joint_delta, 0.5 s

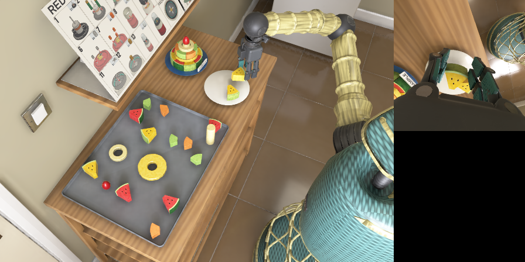R joints 136 82 73 122 -69 -111 10, 497 -455 946, 0 -1 -100, -55 84 -1, 51. Torso joints 379. Camera 481 570 2036, 11 -53 -84, -97 -22 1

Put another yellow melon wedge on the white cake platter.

R487512483515480518494496
